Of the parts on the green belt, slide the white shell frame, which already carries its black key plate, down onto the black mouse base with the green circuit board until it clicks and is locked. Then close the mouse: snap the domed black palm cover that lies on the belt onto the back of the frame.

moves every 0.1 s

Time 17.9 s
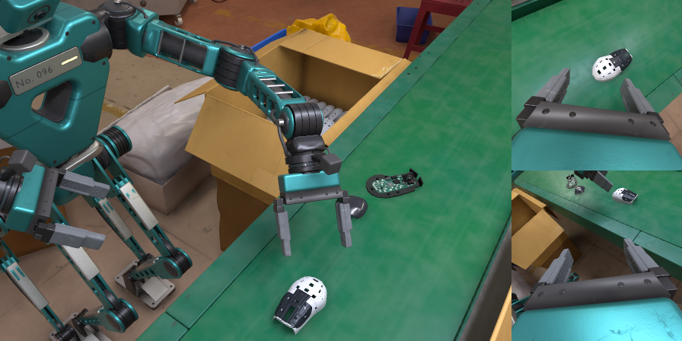C542 R437637377583554516515506401094e339658355 L523655373512574434402500482094e488626476

L480500475499510500500
L484500481499508500500
L492500490499505499500
hold
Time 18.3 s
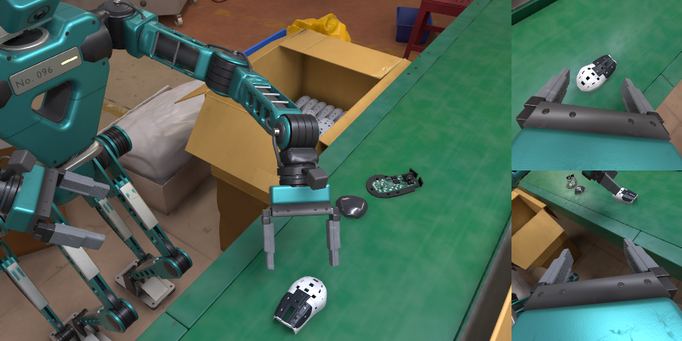C542 R437637377583554516515506401094e339658355 L517655365504573432400500495094e484625468

L500500500
hold
L500502498
L502509492
L504517487
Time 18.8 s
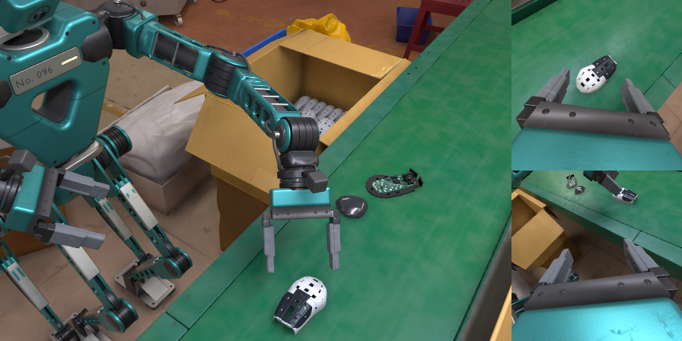C542 R437637377583554516515506401094e339658355 L517657363504573432400500495094e482625466

L503521489
L501522495500499501500
L501519498
L499514500
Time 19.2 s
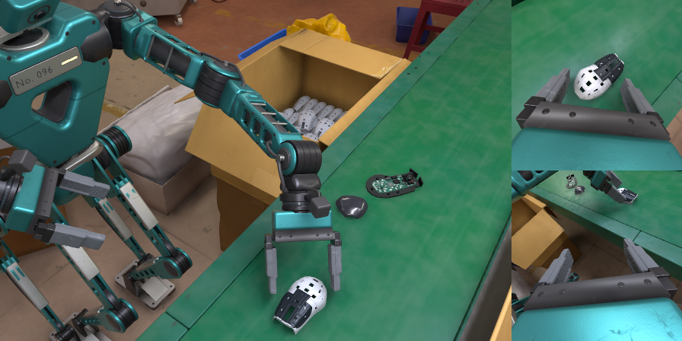C542 R437637377583554516515506401094e339658355 L518666360503573432400499494094e478627460

L493507503
L487502506501500499500
L483500507
L480501508501500500500
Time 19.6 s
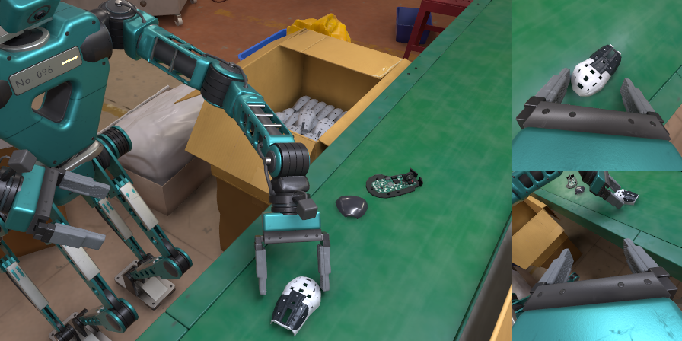C542 R437637377583554516515506401094e339658355 L513668362504574433400500494094e482631467

L479501509502500501500
L479500509
L482500507
L486501506501500501500
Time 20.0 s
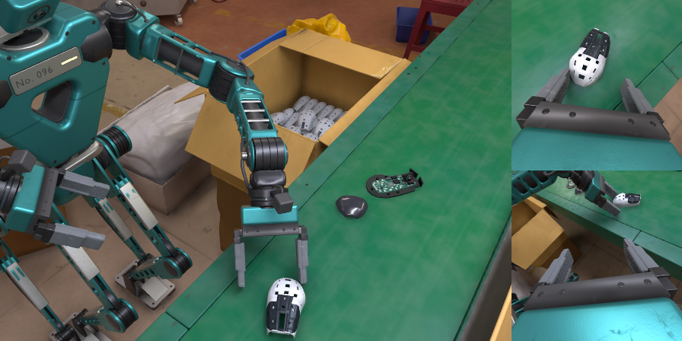C542 R437637377583554516515506401094e339658355 L505668365504575434400500494094e485633474

L492501503
L498500501501501500500
hold
hold
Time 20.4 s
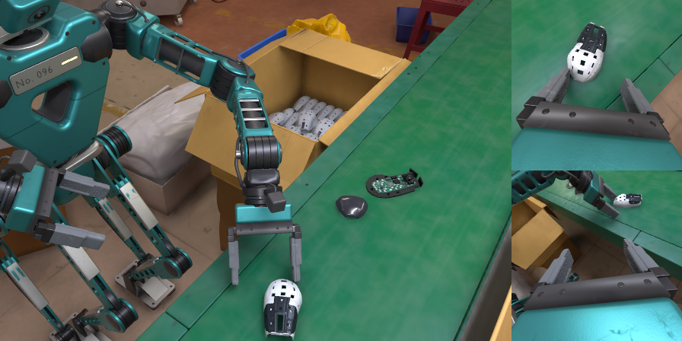C542 R437637377583554516515506401094e339658355 L502668367504576435400500494094e485633474

L510499495499503500500
L520498490498507500500
L518499484498508500500
L510498479498508500500
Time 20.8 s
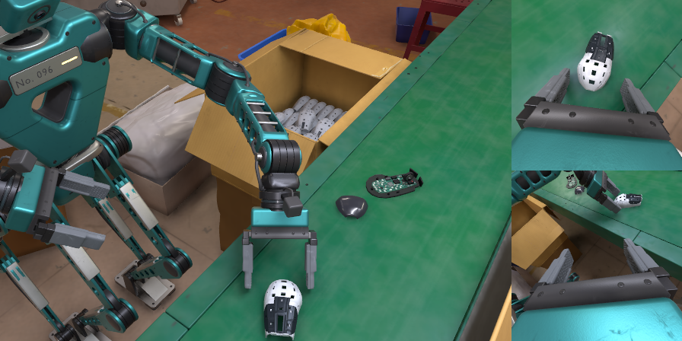C542 R437637377583554516515506401094e339658355 L508668362498574433400500503094e482631467

L504498479498506500500
L500500485499504500500
L499500493
L500500498500501499500
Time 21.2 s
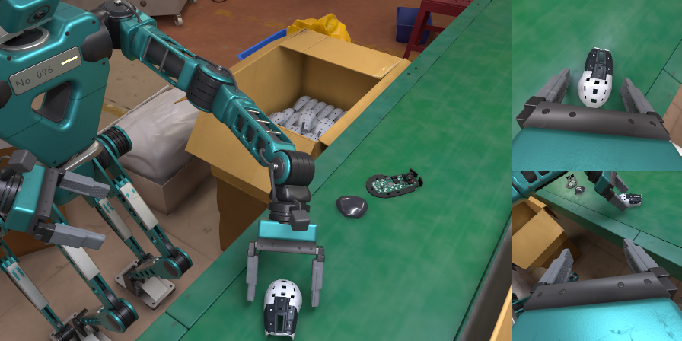C542 R437637377583554516515506401094e339658355 L508667356493573432401499510094e475627456

hold
L500500499500500500460
L500500500500500500460
L500500500500500500460
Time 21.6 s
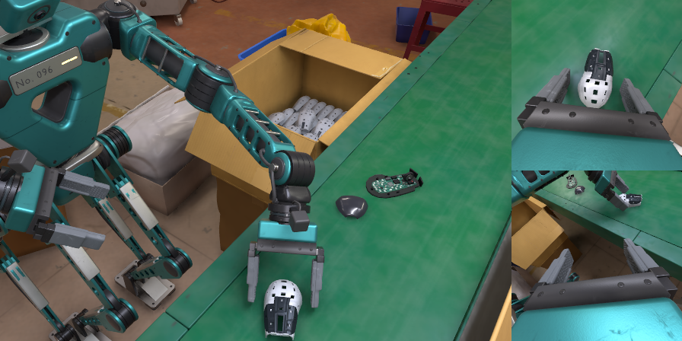C542 R437637377583554516515506401094e339658355 L509667356493573432401500511088e474626456

L500500500500499500460
L500500500500500500460
L501500501500500500460
L500500500500500500490
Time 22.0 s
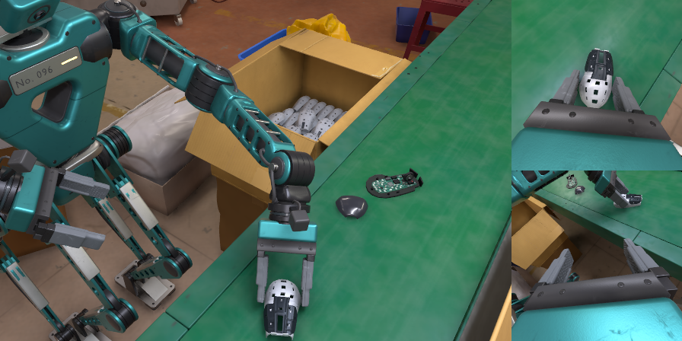C542 R437637377583554516515506401094e339658355 L509667356493573432401500511061e474627456

L500500500500500500490
L500500500500500500490
L500500500500500500490
L500500500500500500490
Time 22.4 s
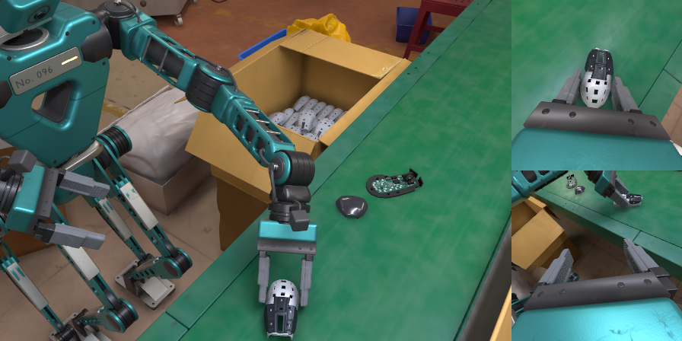C542 R437637377583554516515506401094e339658355 L509667356493573432401500510055e474627456

L500500500500500500490
L500500500500500500490
L500500500500500500490
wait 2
L500491500500498500500
L501482500500494500500
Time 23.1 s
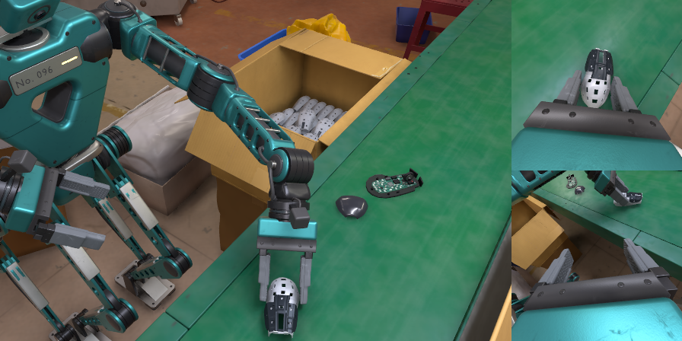C542 R437637377583554516515506401094e339658355 L509664356495573432400500508054e475626457

L504478502500489500500
L507479505500485500500
L510481509500483500500
L513484513499483500500
